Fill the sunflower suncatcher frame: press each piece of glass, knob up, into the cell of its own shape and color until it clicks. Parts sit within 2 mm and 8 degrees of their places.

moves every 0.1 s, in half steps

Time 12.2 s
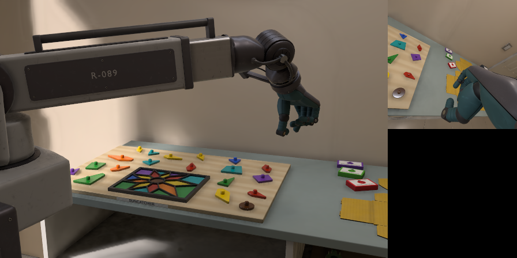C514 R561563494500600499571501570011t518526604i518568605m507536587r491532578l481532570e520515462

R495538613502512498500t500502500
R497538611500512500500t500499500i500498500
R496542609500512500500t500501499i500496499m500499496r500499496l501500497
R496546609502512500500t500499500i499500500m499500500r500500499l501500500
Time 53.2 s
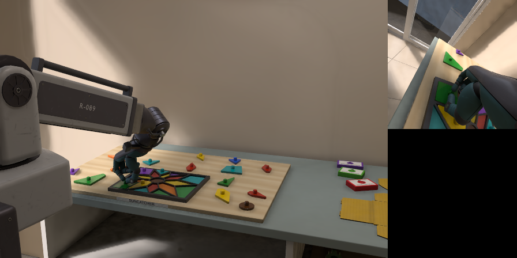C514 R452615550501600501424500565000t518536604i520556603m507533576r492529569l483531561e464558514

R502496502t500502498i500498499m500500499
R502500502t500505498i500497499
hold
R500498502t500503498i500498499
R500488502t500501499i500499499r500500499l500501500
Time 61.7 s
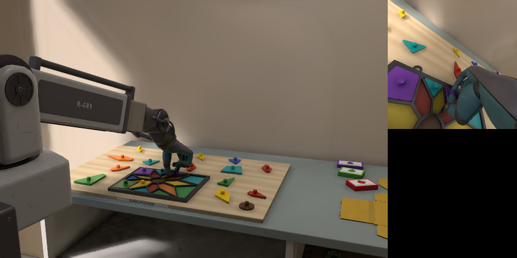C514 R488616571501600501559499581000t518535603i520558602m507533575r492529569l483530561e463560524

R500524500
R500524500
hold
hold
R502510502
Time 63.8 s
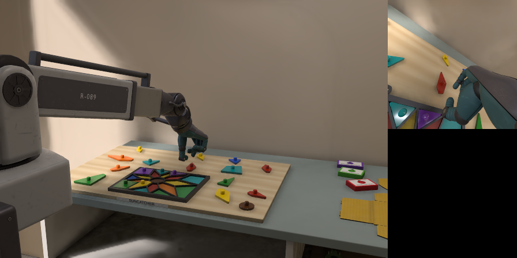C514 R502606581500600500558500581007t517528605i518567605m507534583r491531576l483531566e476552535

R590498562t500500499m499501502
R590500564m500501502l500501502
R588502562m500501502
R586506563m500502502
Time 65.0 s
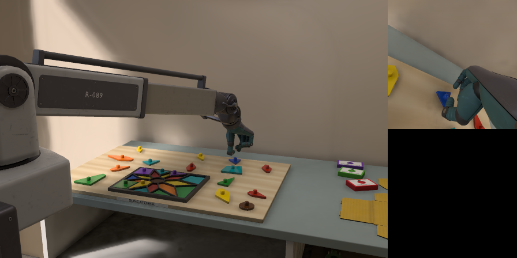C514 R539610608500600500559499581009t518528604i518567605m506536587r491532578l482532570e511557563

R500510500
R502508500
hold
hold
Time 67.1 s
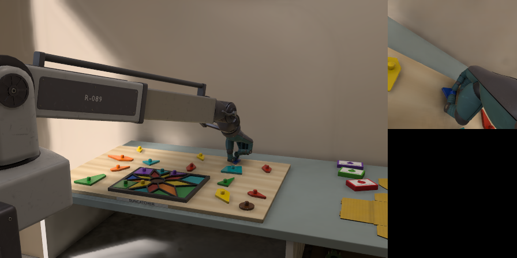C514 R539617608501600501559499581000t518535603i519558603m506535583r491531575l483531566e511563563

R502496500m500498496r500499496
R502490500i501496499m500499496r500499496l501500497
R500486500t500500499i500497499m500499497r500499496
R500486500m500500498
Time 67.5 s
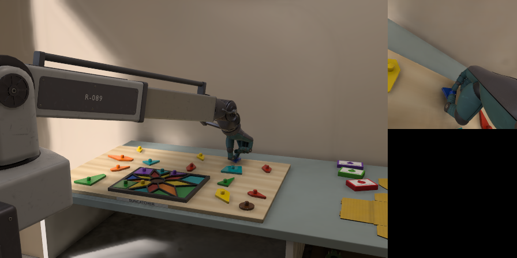C514 R539615608501600501559499581000t518535604i519559604m507533578r492530571l483531562e511561563

R500488500r500500498l500500501
R502492500
hold
hold
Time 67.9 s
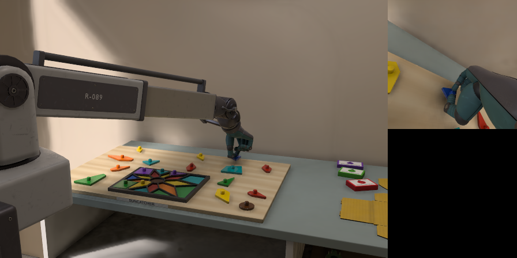C514 R539614608501600500559499581000t518535604i519558604m507533577r492530570l483531562e511560563

hold
R496488498500502500500
R487478493500504500500
R472474485500508500500
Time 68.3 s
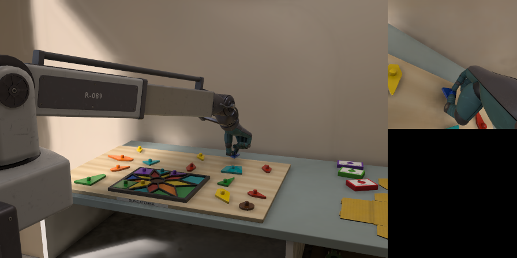C514 R537611607501600501560499580000t518535604i519558604m507533577r492530571l483531562e510558562

R455474477500512500500
R434474465500518500500
R418478455500524500500
R408484450498526500500
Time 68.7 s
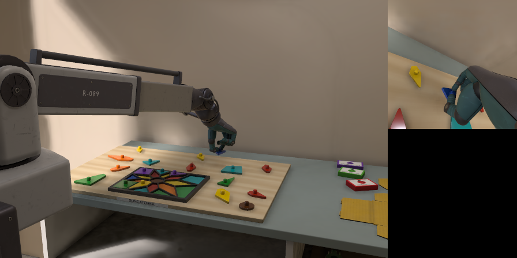C514 R524606600501600501570499572000t518535604i519558604m507533577r492530571l483531562e494553556

R404490449498526500500
R401494447498526500500
R401496447498528502500
R401498447498528502500i501497498
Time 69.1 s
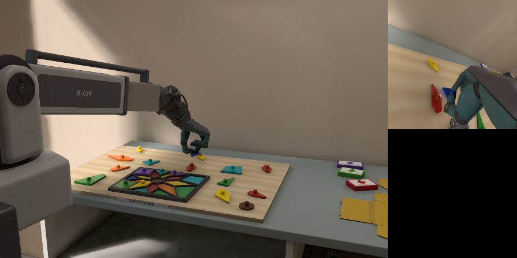C514 R500604587501600501584499554000t518535604i519558604m507533577r492530571l483531562e471551547

R401500447498528500500t500502500i501496498r500500498l501500500
R400504449498528500500m500500499r500500497
R400506449500528502500t500502499
R401506447498526502500m500500498
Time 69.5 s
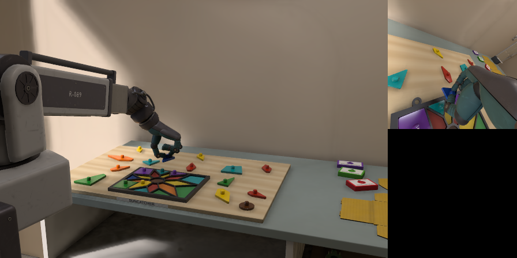C514 R479605576501600501593499536000t518535604i519558604m507533577r492530569l483531561e449550539

R403508447498526502500
R410510452498526500500
R421508459498522500500
R438506469498518502500
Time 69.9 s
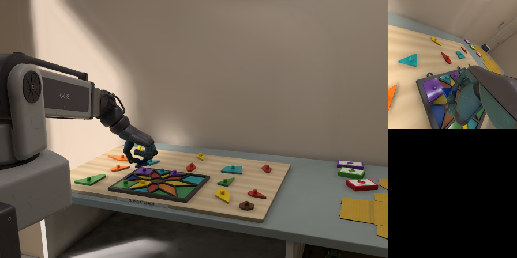C514 R460606566502600501598498519000t518535604i519558604m507533575r492530569l483531561e431551533

R455508477498512502500
R472514487498508502500
R487518493i500498499
R498518498t500501499m500500501r500500499
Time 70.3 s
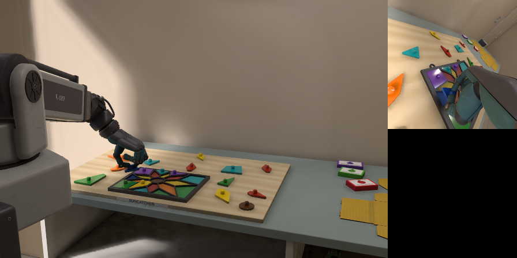C514 R455609563501600501599499514000t518535604i519558604m507533575r492530569l483531561e425553531

R502514500m500500502l500501502
R502510500
R502508500
hold
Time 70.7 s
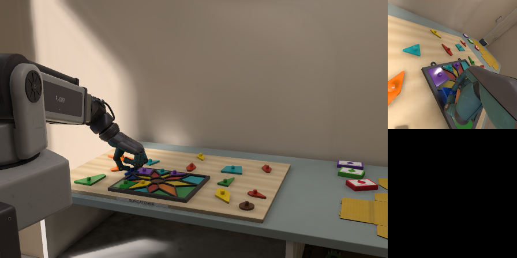C514 R455611563501600501599499514000t518535604i519558604m507533577r492530570l483531562e425555531

hold
hold
R502508502500498502500
R500514504500496502500
R500516502
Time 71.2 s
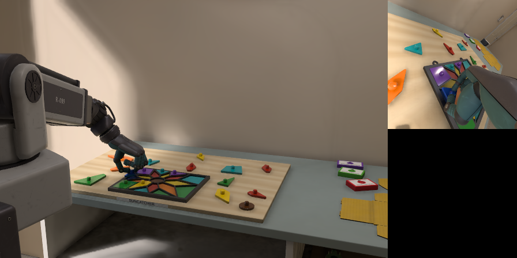C514 R454613564500600501599500515000t518535604i519558604m507533577r492530570l483531562e425556531

R502514500
R502512500
R502512502
R502514500
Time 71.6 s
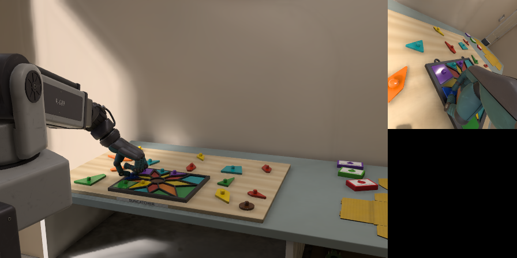C514 R454616564500600501599500516000t518535604i519558604m507533577r492530570l483531562e425559531

R502516500
R502520500
R502524500
R502524500
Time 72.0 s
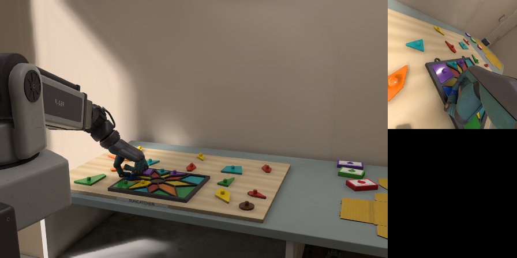C514 R454617564500600501599500516000t518536602i519559602m507533577r492530570l483531562e426560531

hold
Rt500501501l501500501
Rl501500500
R502520502m500500499r500500498
R502510502
R502500502l501500500
R502492502
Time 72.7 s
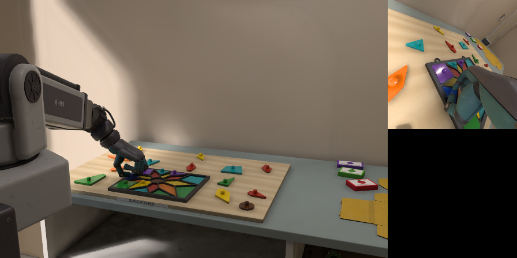C514 R454616564500600501599500516000t518536603i519559603m507533577r492530569l483531562e426559531

R502488500t500501499i501496499m500500499r499500498
R502490500
Rt500502498
Rm500500501r500500499l501500501
Rm500500502r499500500l501500502
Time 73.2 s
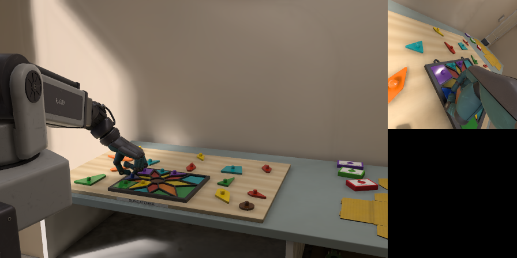C514 R454615564500600501599500516000t518537604i520557603m507533576r492530569l483531561e425558531

R504498500t500502499i500498499r499500500
R504488500t500501500i500499500m500500499r500500499l500500501
R502476504t500499500i500501500r500500499l500500499
R502470518500498500500t500497500i500504501m500501501r500500501l500500501
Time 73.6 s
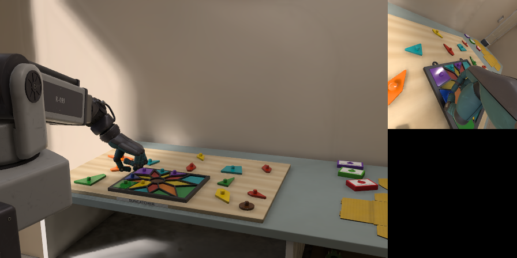C514 R454611564500600501599500516000t518537604i520557603m507533576r492529570l482531562e425556531

R500472536500494500500t500494500i499507501m500501505r500501503l500500504
R499476561500490500500t499492501i498509501m500502508r500502504l500501506
R497478583500488500500i498507501m500502507r500501503l500501506
R497484599500486500500t500497500r500501503l500502505
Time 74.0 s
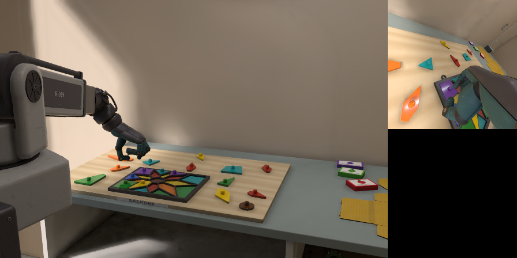C514 R454606579500600500597500523007t517529605i518566605m507535584r492531574l482531568e425551541

R496490609500484500500m499501503l500501502
R497496611500484500500r500500502l500501502
R497498613502484500500
R497500613502484502500r499500502
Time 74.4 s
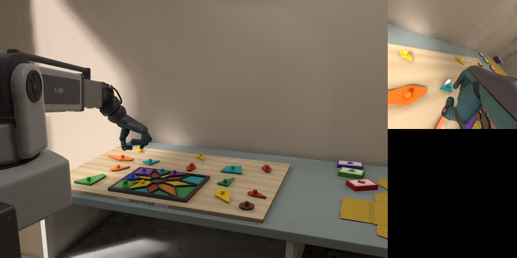C514 R453605600500600500594500533008t518528604i518567605m506536586r492531577l481532570e426551562

R497504611502484502500l501500501
R497506611502482500500r500500501
R497508611502482500500
R496508603502484500500
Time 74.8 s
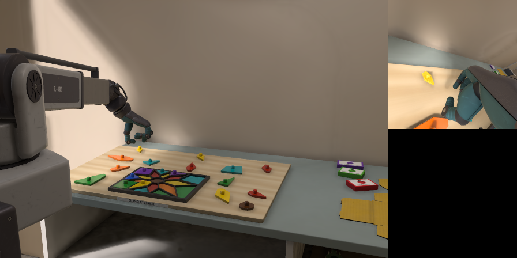C514 R451606624500600500589500545008t518528604i518567605m506536586r491531578l482532570e427552583

R496508591502486500500
R498508571502490500500
R500510550502494502500
R499516528502496502500
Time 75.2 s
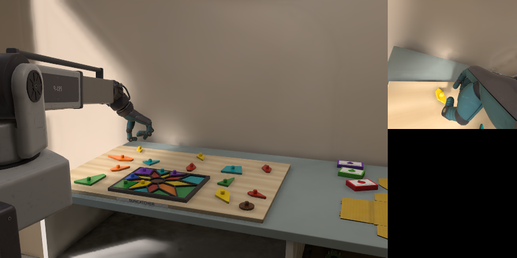C514 R450608641500600500586500552008t518528604i518567605m506536586r492531578l482532570e427554597

R502518514
R501516506
R502514500
R502512498
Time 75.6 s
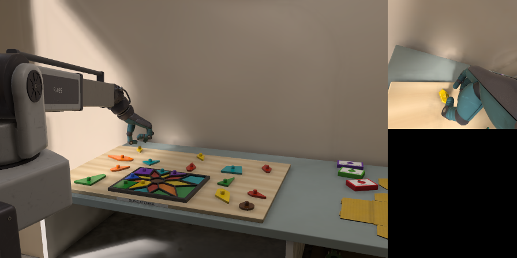C514 R450611642500600501585500552008t518528604i518567605m506536586r492531578l482532570e427557599

R502508498
R502504500
R502502500500498500500
R502500500
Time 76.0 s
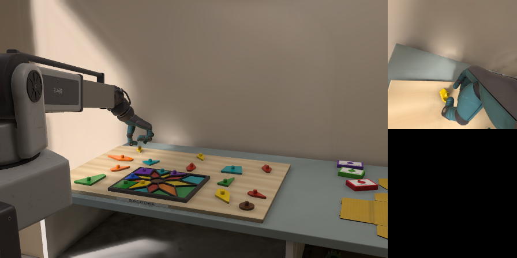C514 R450612642500600501585500553008t518528604i518567605m506536586r492531578l482532570e427559599

R502498500500500500500
R500500500t499502500i500499500
R500510500t500505500i501496500
R498518502t500505500
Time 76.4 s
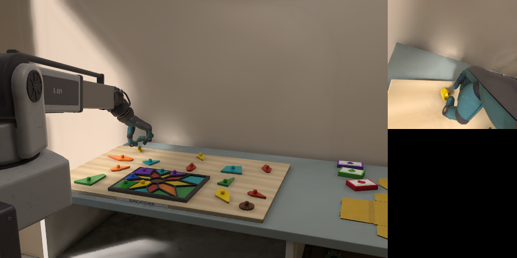C514 R450614642500600501585500552004t518531604i518565605m506536586r492531578l482532570e427559599

R500520502i501495500
R500518500i500495499
R502512500i500495499
Rt500502500i501495499
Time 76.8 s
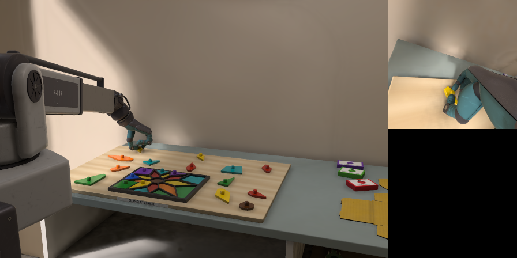C514 R450617642500600501585499553000t518534604i519560604m506536586r492531578l482532570e427563599

Rt500499500i500499500
Rt500502498i500497498m500499498r500499497l501500498
Rm501498496r500499496l501499496
Rt500504498i501496498m501498496r500499496
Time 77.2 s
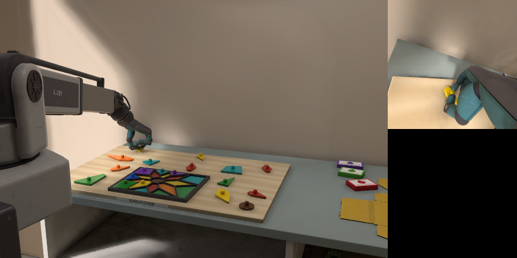C514 R450617642500600501585499553000t518535603i519558603m506535584r492531576l482531568e427563599

Rm500498496r500499496l501499496
Rm500498496r500499496l501500496
R502498500t500502499m500499496r500499496
R502496500m500499497r500499496l501500497
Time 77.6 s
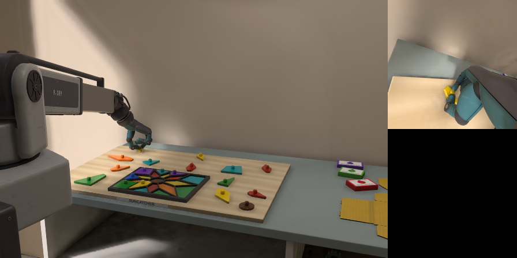C514 R450617642500600501585499553000t518536604i519559604m507533579r492529571l483531563e427563599

R502490500
R502486500m500500497r500500497
R502486500
R502486500
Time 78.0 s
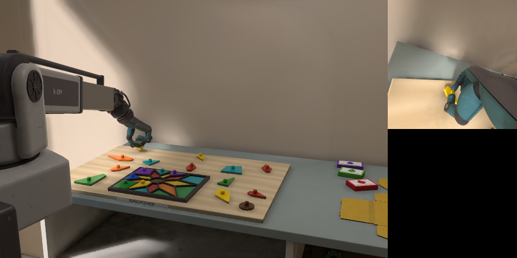C514 R450614642500600501585500552000t518536604i519559604m507533576r492529569l483531561e427561599

hold
hold
hold
R504488496500496500500
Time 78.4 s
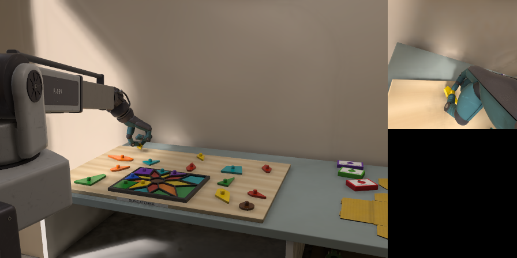C514 R450613642500600500585500553000t518536604i519559604m507533576r492529569l483531561e427560599

R505478491500492500500
R510474481500482500500
R514474468500470500500
R519476454500456500500
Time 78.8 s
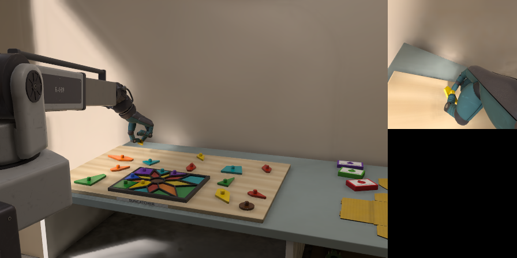C514 R452608637501600500574499567000t518536604i519559604m507533576r492529569l483531561e431555592

R526478443500446500500
R527482435500440500500
R528488432500436502500
R530492430500434502500
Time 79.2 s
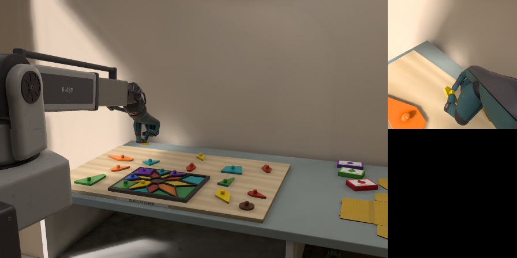C514 R458605623501600500537499593000t518536604i519559604m507533576r492529569l483531561e443552573

R532494430500434500500
R530496430500434500500
R530498432500432502500
R530500432500432502500
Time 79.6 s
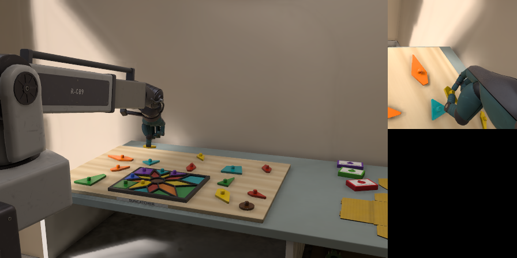C514 R463604610501600501495499600000t518536604i519559604m507533576r492529569l483531561e460551558

R530500430498432502500
R528502430498434502500
R528504432498434502500
R530506432498432500500
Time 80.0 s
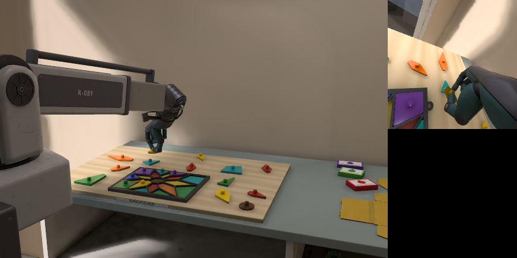C514 R470604593501600502443499582000t518536604i519559604m507533576r492529569l483531561e475551550

R530506430498432500500
R528508430496432500500
R528508432496434500500
R529508436496438502500
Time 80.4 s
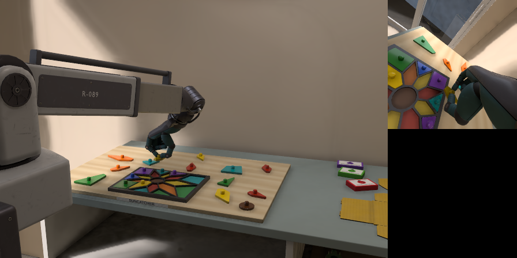C514 R476606578501600503411500546000t518536604i519559604m507533576r492529569l483531561e487552547

R526508443496444502500
R521508455496456500500
R514506468496468500500
R508512481496480500500
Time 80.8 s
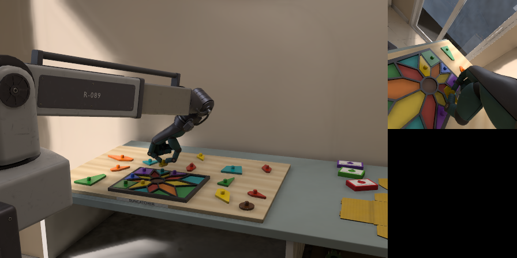C514 R479607570500600502402500519000t518536604i519559604m507533576r492529569l483531561e493553546

R505518489
R504516496498496500500
R502514500
R502512500
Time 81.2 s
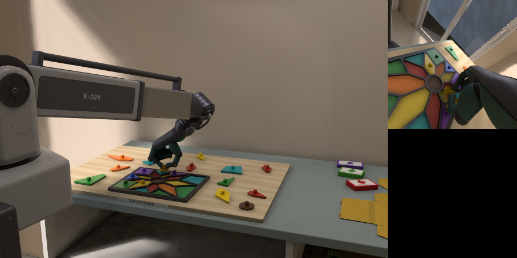C514 R480611569500600501401500516000t518536604i519559604m507533576r492529569l483531561e494556547

R502508500
hold
hold
hold
R502508500498498498500
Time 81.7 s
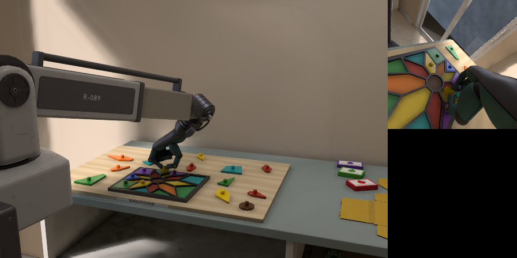C514 R480611569500600501401500516000t518536604i519559604m507533576r492529569l483531561e494557547

R502516500
R502516500
R500512500
R500512502
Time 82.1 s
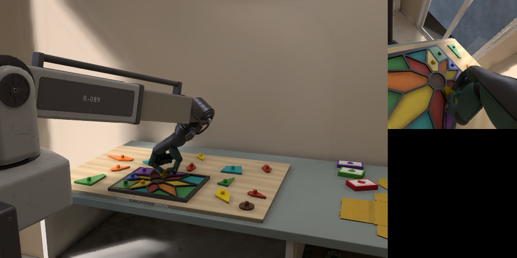C514 R480615569501600500401501515000t518536604i519559604m507533576r492529569l483531561e494559548

R502512502
R502514500
R502516500t501501499i500497499r500500498
R502520500
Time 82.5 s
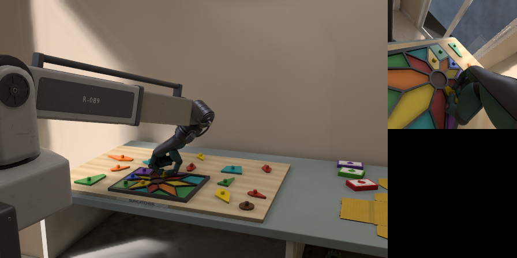C514 R480617569501600500401501515000t518536603i519558603m507533576r492529569l483531561e494561548

R502524500
R502524500
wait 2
R500510500
R500500500
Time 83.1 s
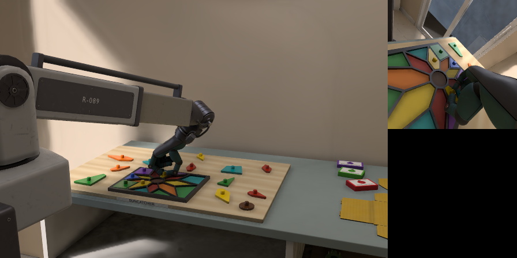C514 R480617569501600500401501515000t518536602i519559602m507533576r492529569l483531561e494562548

R502492500
R502488500
R502490500t499501499i501496498
Rt499502499i501495497
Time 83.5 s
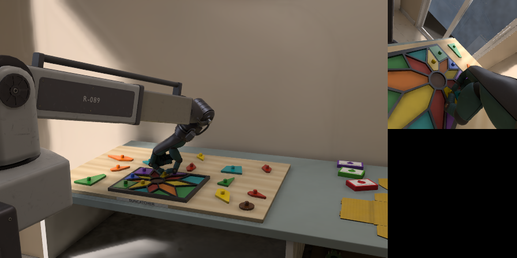C514 R480615569501600500401501515000t519536603i519557604m507533575r492529568l483531561e494560548

Rt499503499i501496498
hold
R500498502t500502499i501497499
R500488502t500500499i500499499r500500499
R498476500i500501500r500500501
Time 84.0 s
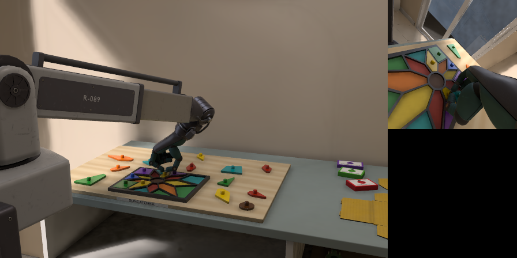C514 R480613569501600500401501515000t518537603i520556603m507533575r492529569l483531561e494559548

R483470496500502500500t500497500i499505501m500501503r500500502l500500502
R463472494500508500500t500494502i499508502m500502505r499500504l500500504
R436476489500514500500t499491501i498509502m500502505r499502506l500500505
R414480486500518500500i499507501m500502505l500500505
